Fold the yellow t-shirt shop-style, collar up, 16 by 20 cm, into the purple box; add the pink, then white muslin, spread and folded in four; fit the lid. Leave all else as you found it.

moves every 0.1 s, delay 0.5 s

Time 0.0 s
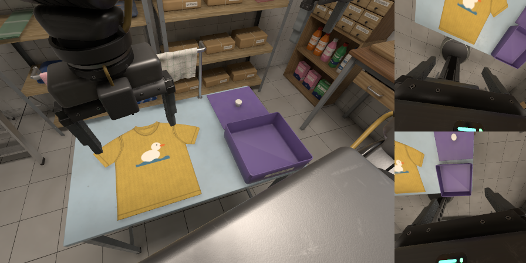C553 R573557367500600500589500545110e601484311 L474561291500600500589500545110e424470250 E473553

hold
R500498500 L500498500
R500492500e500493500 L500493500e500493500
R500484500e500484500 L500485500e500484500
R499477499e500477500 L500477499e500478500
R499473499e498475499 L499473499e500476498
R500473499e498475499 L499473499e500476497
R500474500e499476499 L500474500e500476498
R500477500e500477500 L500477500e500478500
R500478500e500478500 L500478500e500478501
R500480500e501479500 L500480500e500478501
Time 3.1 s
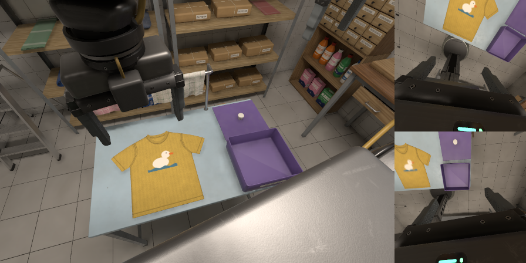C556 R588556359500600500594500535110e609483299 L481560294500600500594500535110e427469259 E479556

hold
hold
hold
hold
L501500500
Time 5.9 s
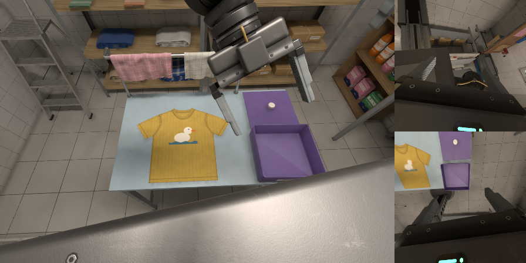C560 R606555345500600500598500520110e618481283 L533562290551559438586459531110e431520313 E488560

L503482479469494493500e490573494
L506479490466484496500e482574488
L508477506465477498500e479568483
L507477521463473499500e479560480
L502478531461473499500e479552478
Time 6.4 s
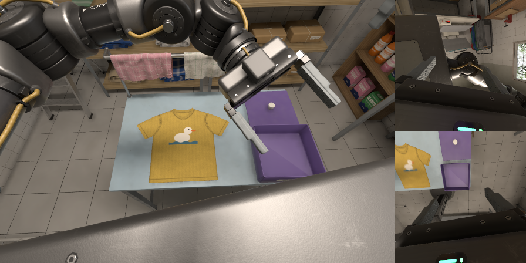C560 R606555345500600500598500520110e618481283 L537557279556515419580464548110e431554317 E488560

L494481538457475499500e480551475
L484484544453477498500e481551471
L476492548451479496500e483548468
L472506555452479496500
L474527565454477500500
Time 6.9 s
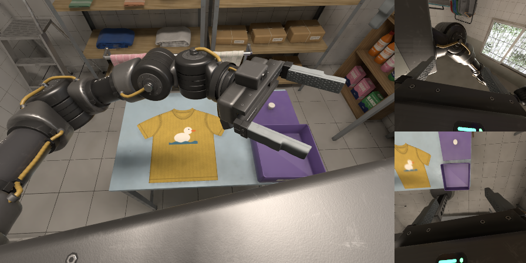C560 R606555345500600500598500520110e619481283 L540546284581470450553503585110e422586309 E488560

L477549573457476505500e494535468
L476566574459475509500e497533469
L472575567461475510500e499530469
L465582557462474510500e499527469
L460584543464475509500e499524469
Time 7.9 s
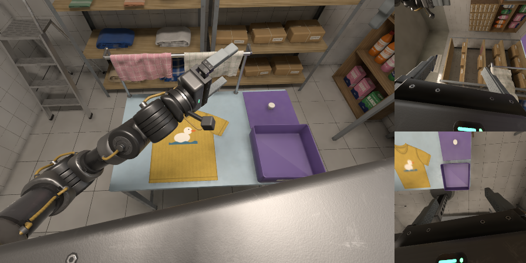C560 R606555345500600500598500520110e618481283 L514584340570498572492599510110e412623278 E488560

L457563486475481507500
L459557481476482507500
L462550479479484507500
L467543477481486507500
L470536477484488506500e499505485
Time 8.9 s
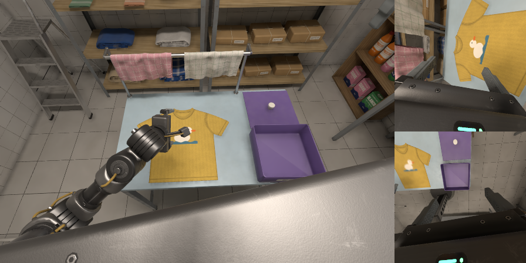C560 R606555345500600500598500520110e618481283 L472647333511576564497564423110e410636253 E488560

L496505495
L499502498499499501500
hold
hold
hold
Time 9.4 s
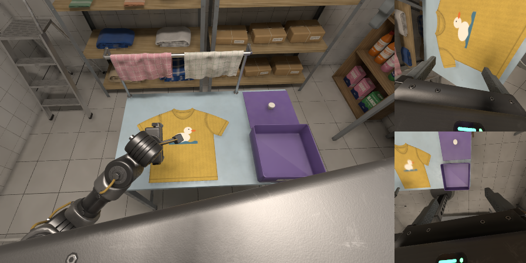C560 R606555345500600500598500520110e618481283 L463656325499586551503551414110e411638248 E488560

R500500500
R501502501501498500500
R502506502501496501500
R504510504502493502500
R506515506503490502500
R507519507504487502500
R506523509505485503500e521521500
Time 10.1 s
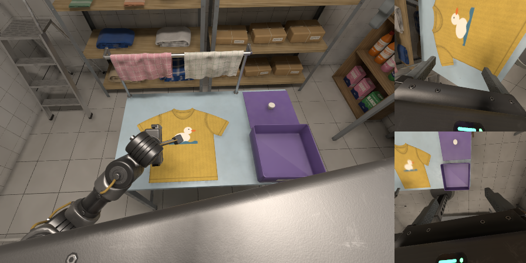C560 R606555345500600500598500521110e618482283 L463657324498587550503550413110e410637249 E488560

R506526510507482503500e524526500
R505531512509480503500e526530499
R504535513510478504500e527533498
R501537515512477504500e528538497
R498538516514476504500e528542496
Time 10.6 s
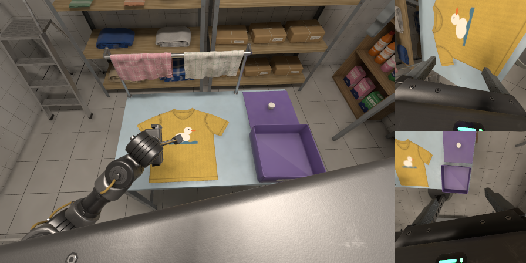C560 R608562348496600504593502536110e625488283 L463656324498587550503550413110e410637249 E488560

R494539516516475503500e528547495
R490540517518475503500e527552494
R486540518520476502500e524555493
R483538519523478501500e521561492
R479536519525479500500e519565489
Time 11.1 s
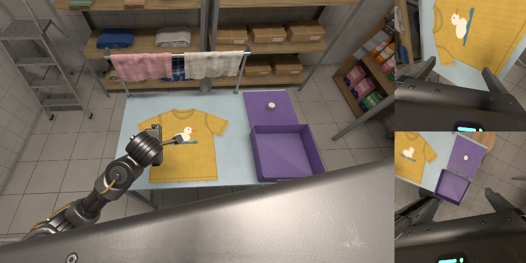C560 R610579355486597518573498568110e638505282 L463656324498587550503550413110e410637249 E488560

R477531520527482499500e514570489
R476528520528485498500
R476524520528488496500
R477520519528492494500e497574487
R479515518527497493500e491575486 L499500500
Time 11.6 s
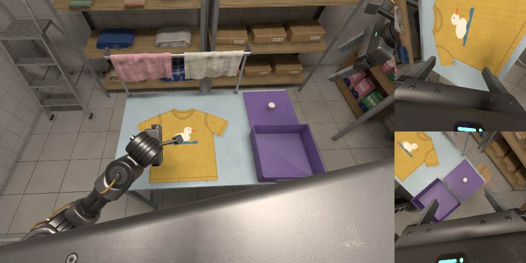C560 R604599364470586541540472587110e650534279 L463657324498587550503550413110e410637249 E488560

R480513515525501492500e485578484
R484512511522504491500e479573484
R487512507518507490500e473571484
R490513502514509489500e468567484
R490515498510510489500e463564484
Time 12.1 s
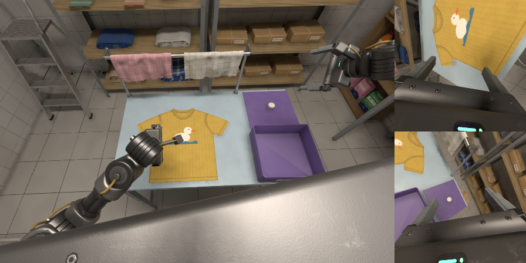C560 R592611374464563569518432571110e651570273 L463657324498587550503550413110e410638249 E488560

R491517494505511490500e459559485
R491519490500511491500e455554486
R489520486497510491500e452549486
R487522483494509492500e450544486
R485524480491507493500e450539487
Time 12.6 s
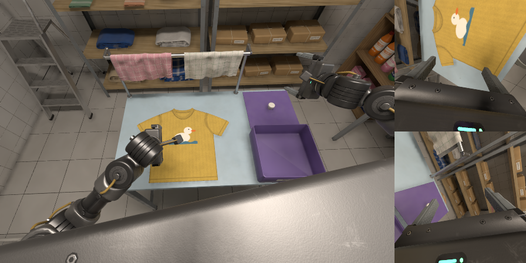C560 R585618378480542589509411544110e637604265 L463657324498587550503550413110e410638249 E488560

R483524478489505495500e450534488
R480523477487503496500e450529489
R478522476487501498500e452524491
R477520476487499499500e456520492
R477518477487498500500e459516492
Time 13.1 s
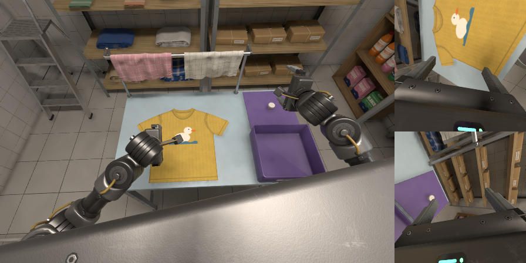C560 R580628371502547588503412546110e614628258 L463657324498587550503550413110e410637249 E488560

R478514479488497501500e463512494
R476513480489496502500e466509494
R479510483491496501500e473507496
R482508485493496501500e478505497
R485506488494497502500e481504497
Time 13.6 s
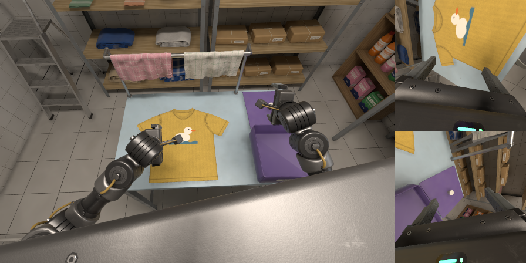C560 R570639360507565576501424565110e591639253 L463656324498587550503550413110e410637249 E488560

R488504491495497502500e485502498
R493502494497498501500e491501499
R496502497e495501499
Re499500500
R500500500
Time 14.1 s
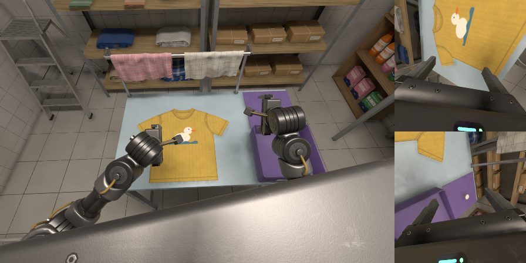C560 R559645350500576565498435576110e577643251 L463656324498587550503550413110e410637249 E488560

hold
hold
B501500500
B510500500
B525500500
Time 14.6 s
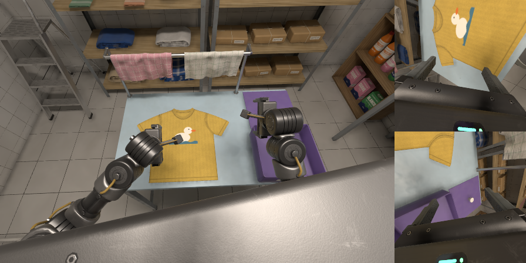C560 R556646348498579562497438579110e574643250 L463657324498587550503550413110e410637249 E488560

B540500500
B548500500
B548500501
B540500501
B525500500
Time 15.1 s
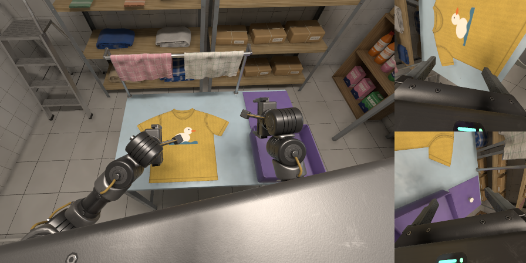C560 R556646349497578562497438578110e574643254 L463656325498586550503550414110e409638252 E488560

hold
hold
hold
hold
hold
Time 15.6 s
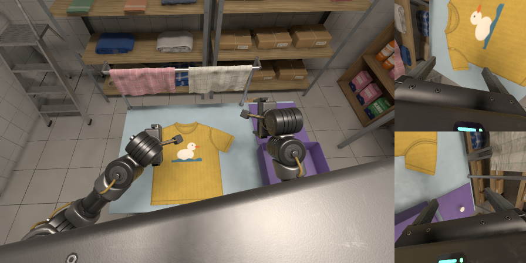C560 R556647347498579561497439579110e575643249 L463657323498587549503549413110e411637247 E488560

hold
hold
hold
hold
hold
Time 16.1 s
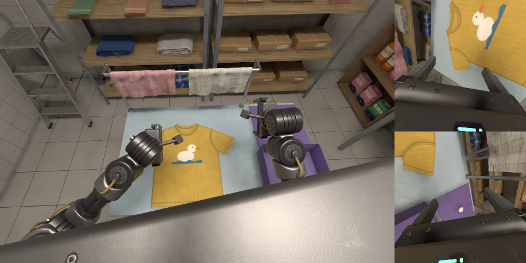C560 R556646349498579562497438578110e574643251 L463657324498587550503550414110e410637249 E488560

R491505501498500500495 L499503505499500500495
R482510500496500500484 L499506509497500500484
R472517499493500500500 L499511513495500500500
R465522499491500500473 L498515517494500500481
R460526501489500499500 L497518520493500500500
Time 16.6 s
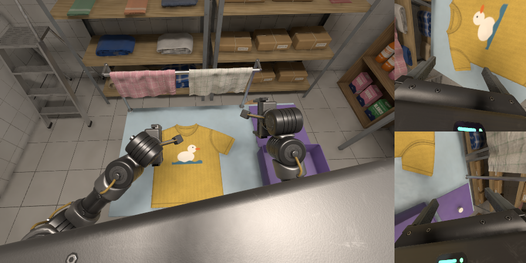C560 R556646349498579562497438578110e574643251 L463657324498587550503550414110e410638249 E488560

R460528504488499499488 L496520522492500500488
R461530506487499500500 L497521523491500499500
R462531506487500500488 L497522523490500499488
R465531506487500500500 L498523524490499500500
R468532507486500500491 L498525525489499500491
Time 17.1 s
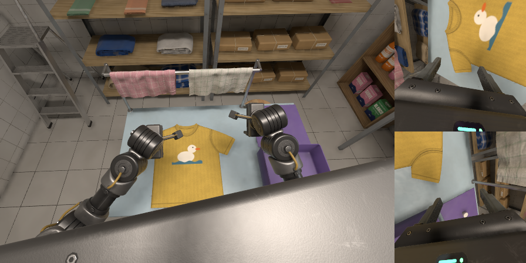C560 R544653348498584554497446584083e580642261 L462662330498590544503544410083e421640249 E488560

R470534509485500500500 L499527526488500500500
R472535511484500499493 L498528526488500499493
R475536514484500499500 L498528526487500500500
R477534515484500500497 L499528525486500500500
R484527512487500500500 L500522520489500500500
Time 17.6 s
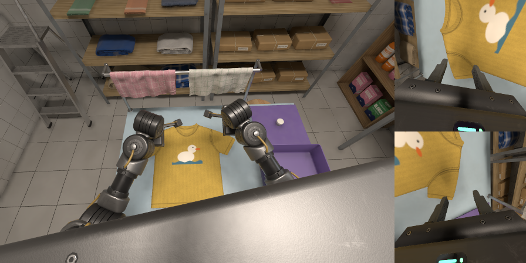C560 R525669351499594533496467594052e563641272 L461673342499596528504528404052e436637258 E488560

R490518508491500500500 L500516512493500499500
R496509503496500500500 L499508505
R499502500 L500502500499500500497
L500499499
hold
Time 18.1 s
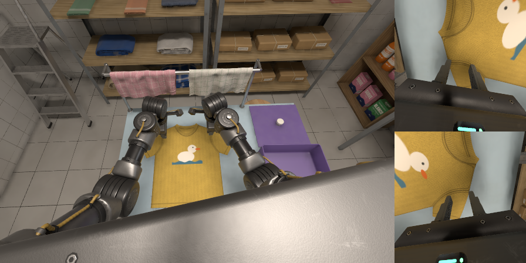C560 R512687358500600506496494600040e545635286 L461687355500600504504505400043e445625278 E488560

hold
hold
hold
hold
hold
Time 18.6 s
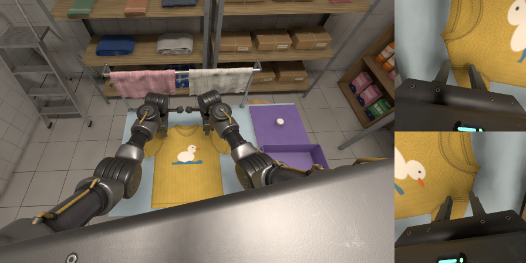C560 R511690359500600500496500600040e543634289 L461690357500600500504500400039e445622282 E488560

R500503500 L500503500
R500510502 L500510501
R500515503 L500515501
R500516503 L500516501
R500513502 L500513501
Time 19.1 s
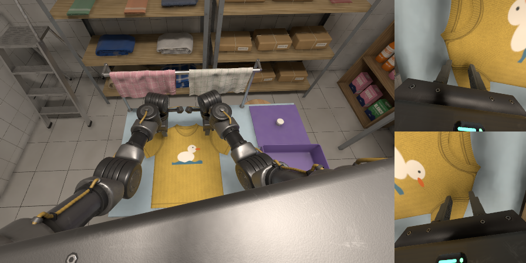C560 R511690359500600500496500600040e543634289 L461690357500600500504500400040e445622282 E488560

R500508500 L500508501
R500504500 L500505500
R500503500 L500503500
R500503500 L500504500
L500503500
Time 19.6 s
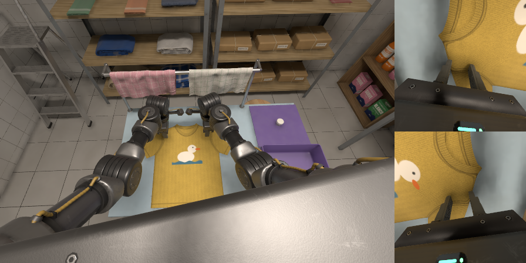C560 R511696360500600500496500600040e543633290 L461696357500600500504500400040e446620284 E488560

hold
hold
hold
hold
hold
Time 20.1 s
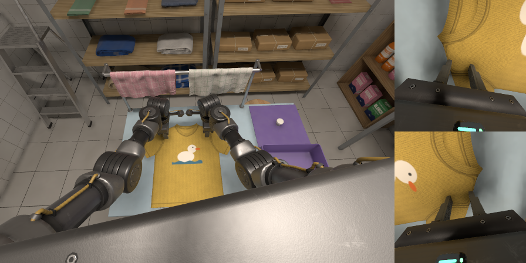C560 R511697361500600500496500600040e543633291 L461697358500600500504500400040e446620286 E488560

L500504500
hold
hold
R500503500500500500494 L500503500500500500494
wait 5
R500503500500500500494 L499504500500500500494
hold
L499503500
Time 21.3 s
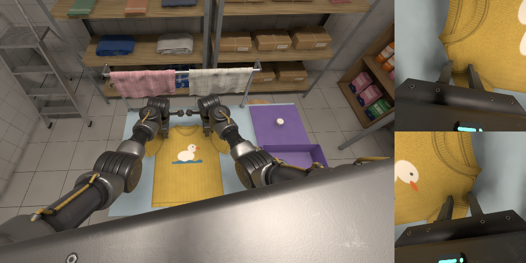C560 R511697361500600500496500600034e543633291 L461697358500600500504500400034e446620286 E488560

hold
R500503500500500500494 L499503500500500500494
hold
R500503500500500500494 L500504500500500500494
hold
R500503501500500500494 L499503500500500500494
hold
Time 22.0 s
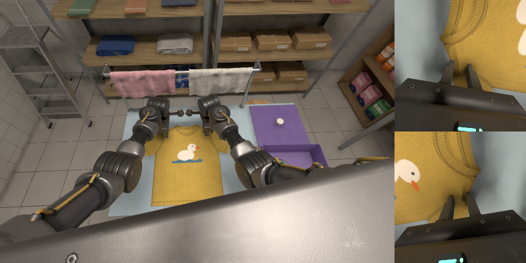C560 R510697360500600500496500600023e543633291 L461697358500600500504500400023e446620286 E488560

R501504500500500500496 L499503500500500500496
R501503500
L499504500
hold
hold
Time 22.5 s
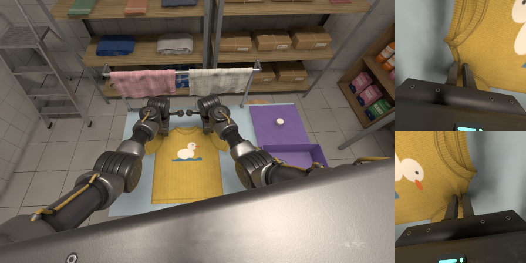C560 R510697361500600500496500600011e543633291 L461697358500600500504500400012e446620286 E488560

L499503499
R500504500
hold
R501503500
L499504500
hold
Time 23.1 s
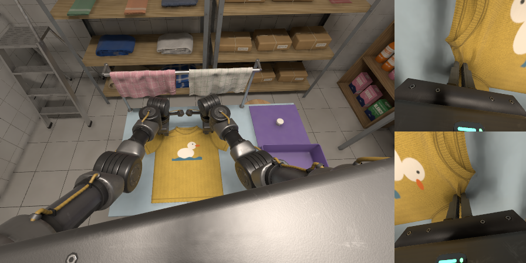C560 R510697361500600500496500600007e543633291 L461697358500600500504500400007e446620286 E488560

hold
hold
L499503500
hold
hold
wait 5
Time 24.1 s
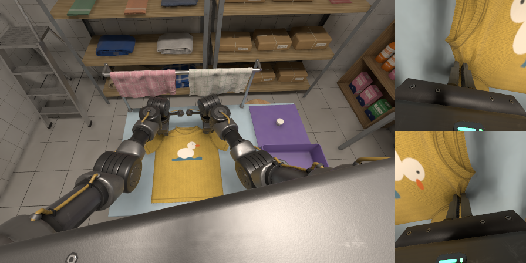C560 R510697361500600500496500600006e543633291 L461697358500600500504500400007e446620286 E488560

L499504499
hold
L499503500
R501504500
hold
hold
R501503500 L499504500
hold
hold
L499503499
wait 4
L499504500
hold
hold
R500504500
L499503499
hold
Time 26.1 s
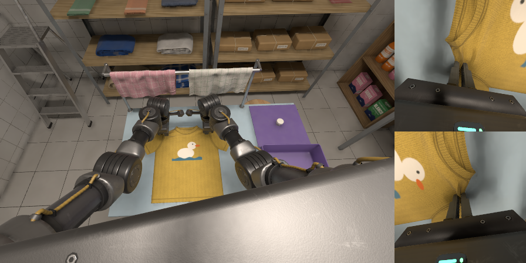C560 R510697361500600500496500600006e543633291 L461697358500600500504500400007e446620286 E488560

R501503500
hold
L499504500
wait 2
L499503500
hold
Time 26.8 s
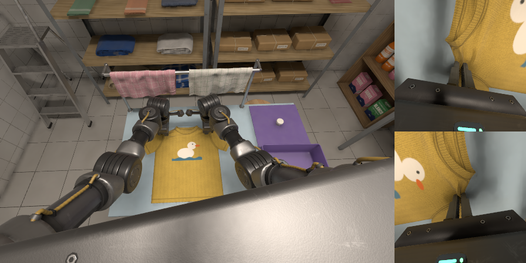C560 R510697361500600500496500600006e543633291 L461697358500600500504500400007e446620285 E488560

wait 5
R501504500
L499504500
hold
R501503500
hold
hold
R501498500500500499500 L499498499
R501491500 L499491499501500500500
R500482500502500500500 L499481500502500501495
R500474500503500500495 L499474500503499501500
R501471499504500500500 L500470500504499501500
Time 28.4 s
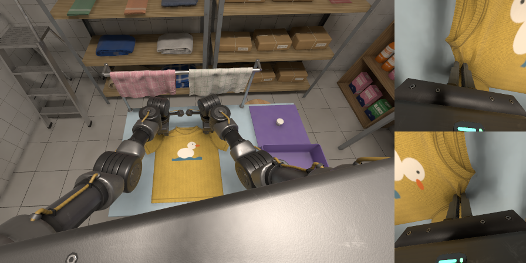C560 R510697361500600500496500600006e543633291 L461697358500600500504500400007e446620286 E488560

R501470500505500500500 L501470500505500500500
R501471500506500500500 L501470501507500500500
R501471502508500500500 L500471501508500501500
R501471502509500500500 L500471502509500501500
R502471502510500500500 L501470502510500501500
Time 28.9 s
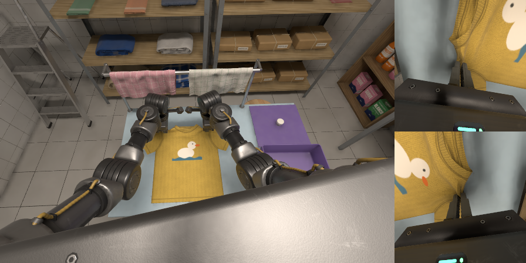C560 R511688360500600504496496600004e544634288 L460688358499600504505504400004e444624280 E488560

R502472502511500500500 L502472502511500500500
R502473502512500501500 L502474502512500500500
R502475502512500501500 L502475503512500501500
R502477502512500501500 L502477503512500501500
R501478503512500500500 L502478503512500500500
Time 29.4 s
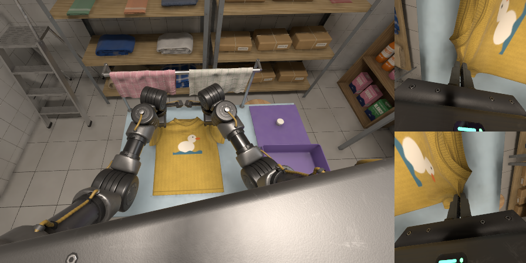C560 R511673361500598518496482598004e549636285 L461672358498598518504518402004e442629274 E488560

R501479503511500500500 L501480503511500500500
R501484502509500501500 L502484503509501500500
R501489501506500501500 L501489502506501501500
L501495500503500500500
R500498500
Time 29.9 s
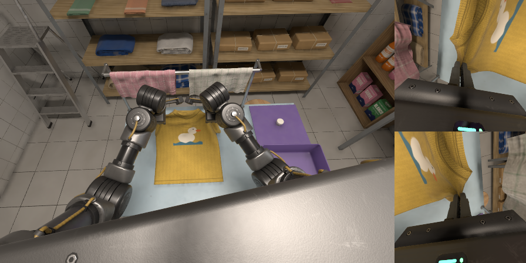C560 R512660362499592538496462592004e559637285 L462660360498592538504538408004e436632270 E488560

L500500500
hold
hold
hold
hold
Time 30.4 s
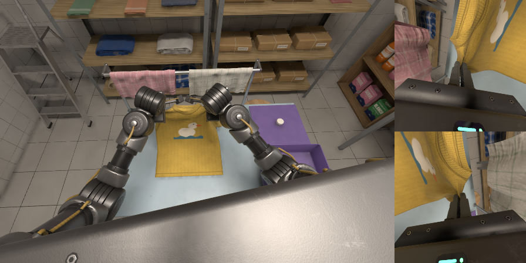C560 R512655362498589546497454589004e564636287 L463655360498588547504547412004e432632269 E488560

hold
hold
hold
hold
hold
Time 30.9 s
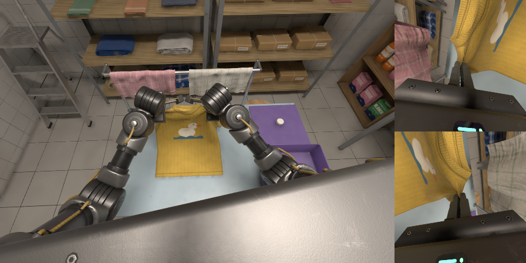C560 R512655362498589546497454589004e564636287 L463655360498589546504547412004e433632269 E488560

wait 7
R501494501503500500500 L501494501502500501500
R503487501505500500500 L502487501505500501500
R504478502507500500500 L503478502507500501500
R505473503509500500500 L505473503509500500500
R505469504510500500500 L505470504510500500500
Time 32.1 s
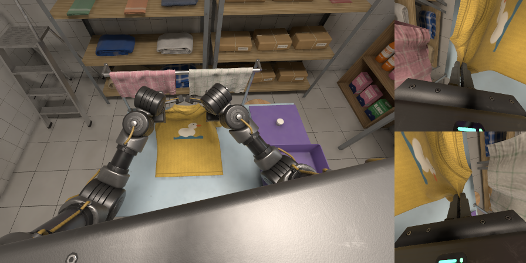C560 R512655362498589546497454589004e564636287 L463655360498589546504547412004e433632269 E488560

R505469505510500501500 L505469504510500500500
R504469505510499501500 L504470504510500500500
R504470505510499500500 L504469505510501500500
R504469506510500500500e517485520 L503470506510501501500
R503469507509500501500e515484520 L504469507510500501500
